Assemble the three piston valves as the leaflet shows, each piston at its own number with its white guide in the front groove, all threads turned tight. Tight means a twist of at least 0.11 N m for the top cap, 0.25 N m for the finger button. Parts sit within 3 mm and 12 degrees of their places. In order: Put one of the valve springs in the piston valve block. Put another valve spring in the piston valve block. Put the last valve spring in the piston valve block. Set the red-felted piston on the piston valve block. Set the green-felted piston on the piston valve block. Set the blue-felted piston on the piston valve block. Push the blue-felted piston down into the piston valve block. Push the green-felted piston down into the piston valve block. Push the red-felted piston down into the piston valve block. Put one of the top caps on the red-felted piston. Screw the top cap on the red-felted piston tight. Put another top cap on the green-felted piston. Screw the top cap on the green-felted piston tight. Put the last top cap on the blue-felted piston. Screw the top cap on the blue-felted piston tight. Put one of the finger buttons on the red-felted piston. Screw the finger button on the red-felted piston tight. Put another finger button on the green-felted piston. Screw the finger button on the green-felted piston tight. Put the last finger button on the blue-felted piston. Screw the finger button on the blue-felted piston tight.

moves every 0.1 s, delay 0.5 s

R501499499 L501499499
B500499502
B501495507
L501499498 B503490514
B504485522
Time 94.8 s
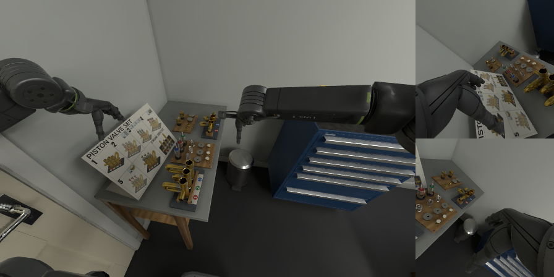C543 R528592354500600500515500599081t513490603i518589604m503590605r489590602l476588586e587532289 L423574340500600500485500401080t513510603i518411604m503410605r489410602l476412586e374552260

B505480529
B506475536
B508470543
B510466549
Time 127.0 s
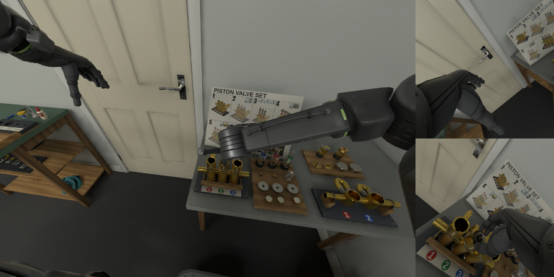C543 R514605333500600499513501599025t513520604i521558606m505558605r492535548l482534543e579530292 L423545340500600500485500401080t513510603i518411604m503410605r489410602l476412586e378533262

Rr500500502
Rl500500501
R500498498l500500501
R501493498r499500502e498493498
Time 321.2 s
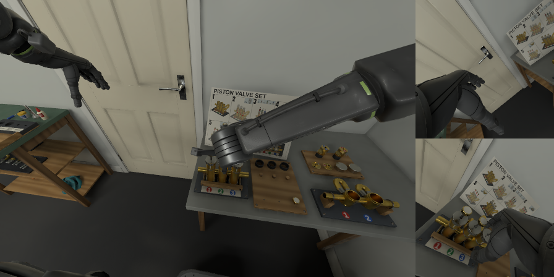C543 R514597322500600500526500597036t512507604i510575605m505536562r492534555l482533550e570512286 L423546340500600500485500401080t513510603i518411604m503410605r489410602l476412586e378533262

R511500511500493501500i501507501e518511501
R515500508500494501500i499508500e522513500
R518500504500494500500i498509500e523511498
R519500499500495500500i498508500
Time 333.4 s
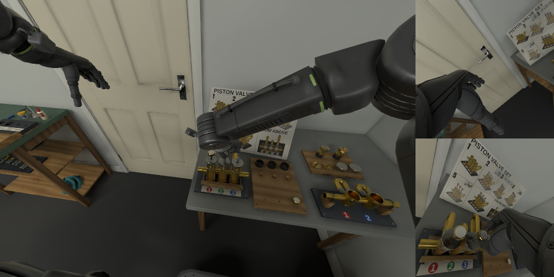C543 R514598332500600500560500580005t508530603i513558604m505538553r491536547l482535543e559514289 L423545340500600500485500401080t513510603i518411604m503410605r489410602l476412586e378533262

hold
hold
hold
hold
R498499502501504500500e493497499
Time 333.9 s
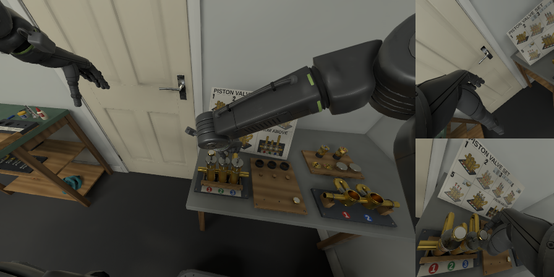C543 R514598332500600500564500577006t509530603i512558604m505538553r491536547l482535543e558514289 L423545340500600500485500401080t513510603i518411604m503410605r489410602l476412586e378533262

R498499502501507500500e489496498
R498499502500509500500
R498499503500508501500t508539472i511454470
R497499504500506501500
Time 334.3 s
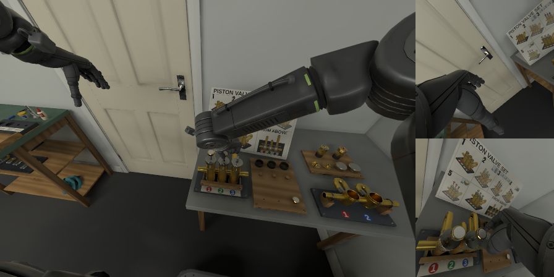C543 R514598332500600499565500576004t512530603i512557604m505538553r491536547l482535543e558514290 L423545340500600500485500401080t513510603i518411604m503410605r489410602l476412586e378533263

hold
Rt512532476
Rt509515488
Rt509515489i509462472m500499500
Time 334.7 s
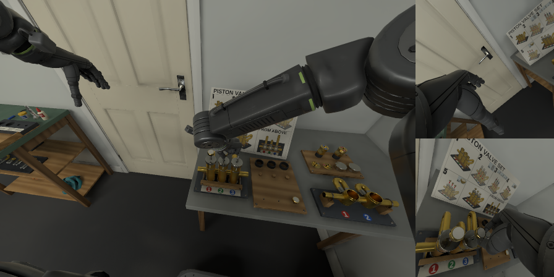C543 R514598332500600500571500570003t512532602i513556604m505538553r491536547l482535543e555513290 L423545340500600500485500401080t513510603i518411604m503410605r489410602l476412586e378533263

hold
hold
Ri509461470
R498499499500500500500
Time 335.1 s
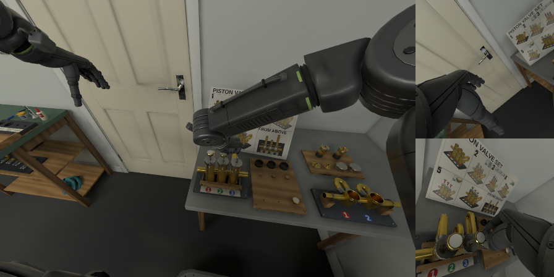C543 R514598332500600499574500568000t508551593i514548602m505539552r491536547l482535543e554513288 L423545340500600500485500401080t513510603i518411604m503410605r489410602l476412586e377533262

hold
Rt509515488
Rt509515487i509465472
Rt508515486i509465473
Rt508514487i509466475r500500499
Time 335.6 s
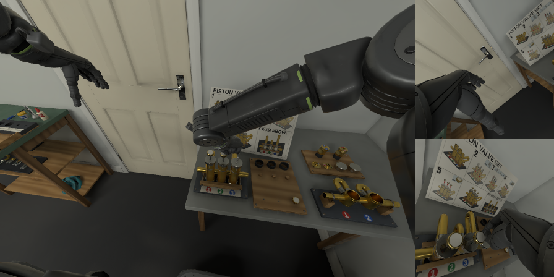C543 R515598332500600500574500567000t508551594i514549603m505539553r491536547l482535543e554513289 L423545339500600500485500401080t513510603i518411604m503410605r489410602l476412586e377533262

R499499498500500500500t507508492i508472482m500500498r500501498l500501499
Rt506502497i507478489l500501498
R498499498t505496501i504485495r500501498
Rt504490503i504495500m500501498r500501498
R500499499500500500500t503484505i502503503l500501499
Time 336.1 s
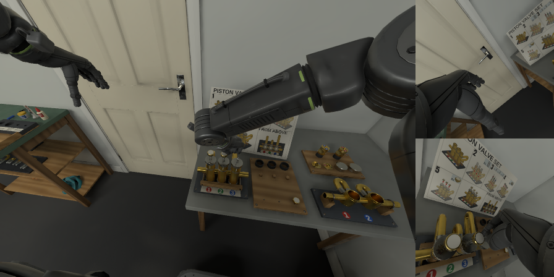C543 R516598332500600500574500567000t508551593i514545602m505539553r491536547l482535543e555513289 L423545339500600500485500401080t513510603i518411604m503410605r489410602l476412586e377533262

R500500499t503482506i502507504m500499500r500500501l500500501
Rt502485506i499504502m500498503r500499503l501499503
Rt502488506i498502500m500498504r500499504l501498504
Rt503490506i499498498m500499505r500499504
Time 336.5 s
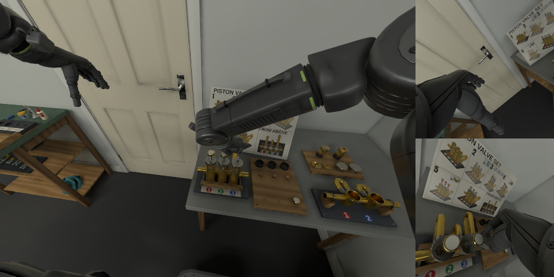C543 R517598332501600500575500566000t507544595i514544604m505539551r491537545l481536541e556513289 L423545339500600500485500401080t513510603i518411604m503410605r489410602l476412586e377533262

Rl501499502
R497501497t503490506i499499499
R494502497500499500500t503486506i499504500m500499503r500500502l501499502e493499500
R491502497500498501500t503479507i498511501m500500504r500500503l500499503e490497499
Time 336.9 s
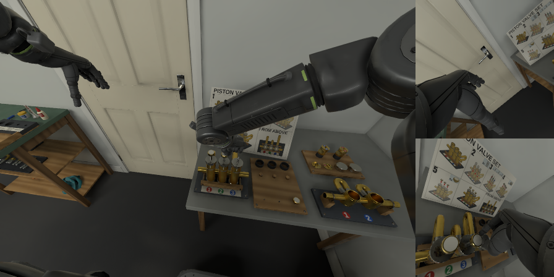C543 R517598333501600500575500566000t509539596i516549607m505538553r492536547l482535543e556513289 L423545340500600500485500401080t513510603i518411604m503410605r489410602l476412586e377533262

Rt503476507i498514501m500498504r500498505
Rt505472507m500499503r500498503
Rt507467508i499506500m500500503r500499503l500500501
Rt509462507l500500501
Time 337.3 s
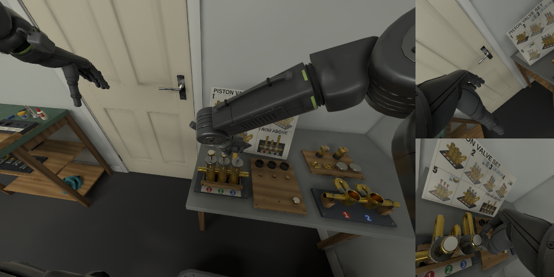C543 R517597333501600500575500566000t509541597i514548605m505537556r492535550l482534545e556513289 L423545340500600500485500401080t513510603i518411604m503410605r489410602l476412586e377533262

Rt511458507i500500499l500500501
Rt513454505l500500501
Rt514452504
Rt514450503
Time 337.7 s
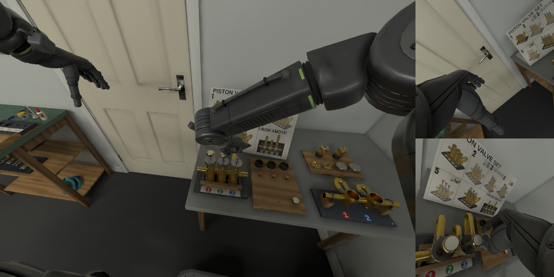C543 R516598333500600500574500567000t508540597i513562606m505536561r492534555l482533548e554512288 L423545340500600500485500401080t513510603i518411604m503410605r489410602l476412586e377533262

Rt514450501l501500501
Rt513450500
Rt512450500
Rt511450500
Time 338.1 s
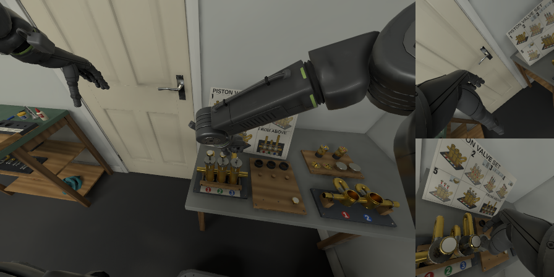C543 R516597333500600500574500567001t509536600i513562605m505537562r492534556l482533549e554512288 L423545339500600500485500401080t513510603i518411604m503410605r489410602l476412586e376533262

Rt510450500
Rt509450500
Rt509449500
hold
Rt512449500
Rt514450500
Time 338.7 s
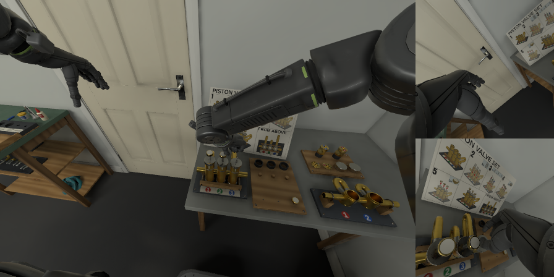C543 R516597333500600500574500567001t509535601i513562605m505537562r492534556l483533550e554512287 L423545339500600500485500401080t513510603i518411604m503410605r489410602l476412586e376533262

Rt515450500
hold
Rt515451500
hold
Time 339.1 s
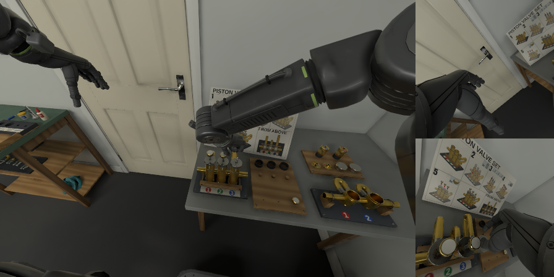C543 R516597333500600500574500567001t507535601i513562605m505537562r492534556l483533550e554511287 L423545339500600500485500401080t513510603i518411604m503410605r489410602l476412586e376533262

Rt515452500
hold
Rt516453500
Rt514454500
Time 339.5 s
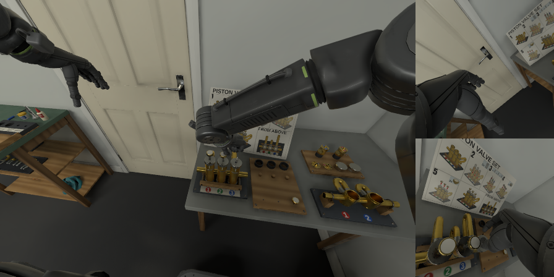C543 R516597333500600500574500567001t509535602i513562605m505537562r492534556l483533550e554511288 L423545339500600500485500401080t513510603i518411604m503410605r489410602l476412586e376533262

hold
Rt515455500
Rt514455501
Rt514456501
R488505495t513456501
Rt512456501
Rt511456501
hold
Rt510456502
Rt507457502
Rt506457502
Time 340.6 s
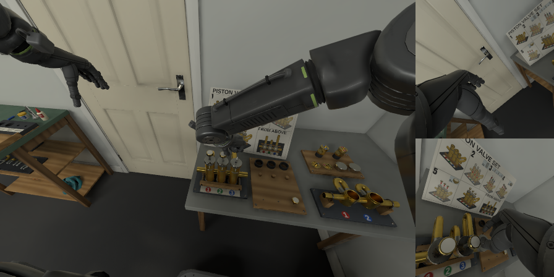C543 R516597333500600500574500567001t509536601i513562605m505537562r492534556l483533550e554512288 L423545339500600500485500401080t513510603i518411604m503410605r489410602l476412586e376533262

Rt506457502
Rt505457502
Rt505457502
Rt507456502
Rt506457502
Rt502498500
Rt501517501
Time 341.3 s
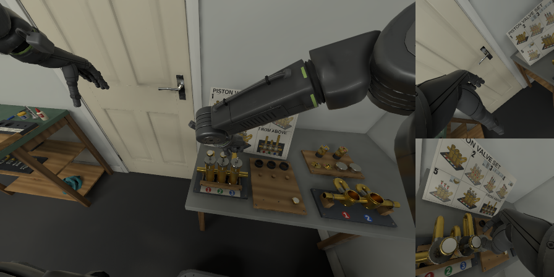C543 R516597333500600500574500567000t506536600i513562605m505537562r492534556l483533550e554512287 L423545339500600500485500401080t513510603i518411604m503410605r489410602l476412586e376533261

Rt502519501
Rt502513500
Rt500506500
hold
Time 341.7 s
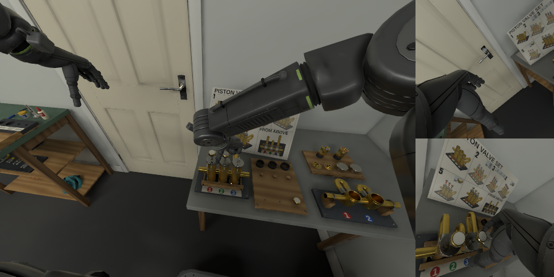C543 R515598332500600500574500568040t512496603i513562605m505537562r492534556l483533550e555512288 L424546340501600500485500401080t513510603i518411604m503410605r489410602l476412586e379533262

R500498499
R501498499501494500500
R501498499501477500500
R501499499500459500500e535500496
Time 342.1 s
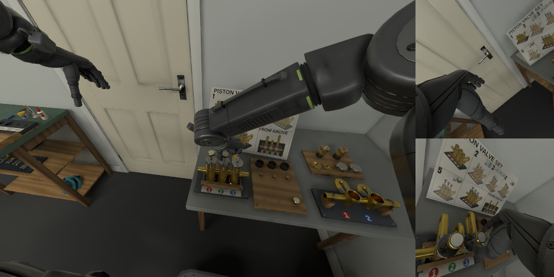C543 R515598332500600500574500568021t513515604i513562605m505537562r492534556l483533550e554512288 L424546340500600500485500401080t513510603i518411604m503410605r489410602l476412586e378533262

R501499498500446500500e558516500
R501499498500441501500e569527500
R502500499500440501500
R502500500500440501500
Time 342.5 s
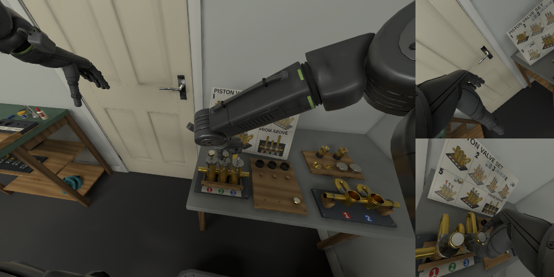C543 R515598332500600500568500573021t512516605i513562605m505537562r492534556l483533550e556512288 L424546340500600500485500401080t513510603i518411604m503410605r489410602l476412586e378533262

R501499499501440500500e544513486
R500499499501445501500
R500498499501463501500
R501499500501481501500
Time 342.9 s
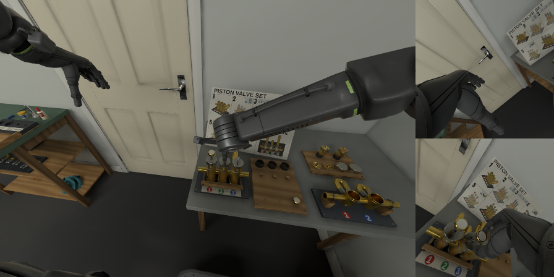C543 R515598332500600499511501599021t512516605i513562605m505537562r492534556l483533550e576517287 L424545340500600500485500401080t513510603i518411604m503410605r489410602l476412586e378533262

hold
R501500499
hold
hold
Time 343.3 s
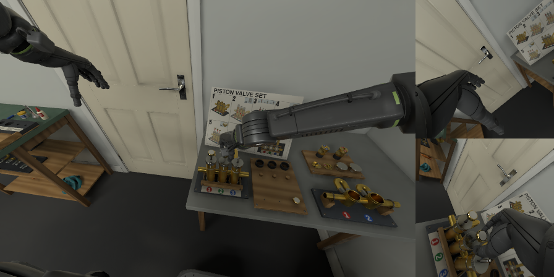C543 R515597332501600500450501587021t512516605i513562605m505537562r492534556l483533550e588521283 L423545340500600500485500401080t513510603i518411604m503410605r489410602l476412586e378533262

R500499499500501501500
R499500499
hold
R500500499500501500500
hold
